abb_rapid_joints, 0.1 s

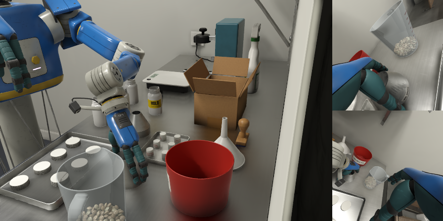R joints 94 75 -66 109 80 -80 58, 584 -194 289, 0 0 -100, 100 0 0, 96, tips 15 -12 123, 21 106 124, 4 106 125. L joints 65 22 -53 72 38 -71 46, 696 -27 36, 0 0 -100, -98 21 0, 96, tips 15 11 123, 21 -103 125, 4 -104 125. Torso joints 620. Camera 1174 -379 454, -63 65 -42, 73 68 -4
T_ROB_R: MoveAbsJ [93.6,75.0,-66.4,109.3,80.3,-79.6,57.6], vmax, fine, tool0;
T_ROB_R: g_MoveTo 96.0;
T_ROB_R: Set_thumb [15.0,-12.0,123.1];
T_ROB_R: Set_index [21.2,105.6,124.3];
T_ROB_R: Set_middle [4.0,106.3,125.3];
T_ROB_L: MoveAbsJ [65.3,21.6,-52.5,72.4,37.9,-71.1,45.6], vmax, fine, tool0;
T_ROB_L: g_MoveTo 96.0;
T_ROB_L: Set_thumb [15.0,10.9,123.4];
T_ROB_L: Set_index [21.2,-103.5,125.0];
T_ROB_L: Set_middle [4.1,-104.3,125.3];
Set_torso [620.1];

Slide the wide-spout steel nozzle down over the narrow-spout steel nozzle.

T_ROB_L: MoveAbsJ [64.2,21.0,-53.1,71.7,36.9,-69.7,45.7], vmax, fine, tool0;
T_ROB_L: g_MoveTo 95.6;
T_ROB_L: Set_thumb [15.3,11.0,124.0];
T_ROB_L: Set_index [21.2,-103.2,125.4];
T_ROB_L: Set_middle [4.1,-104.1,125.3];
